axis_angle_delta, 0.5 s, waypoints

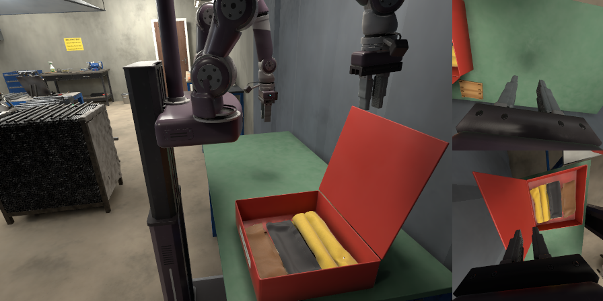R 433 -295 474, 7 1 -100, -100 0 -7, 22. L 305 205 307, -1 1 -100, 0 100 1, 40. Base. Camera 18 -867 631, 9 91 -40, 99 -12 -4

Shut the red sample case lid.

right position: 11.2 3.1 -2.9; rotation: -0.06 -0.87 0.49 3.0
left position: -0.1 0.0 0.0
base: 0.0 0.0 0.0
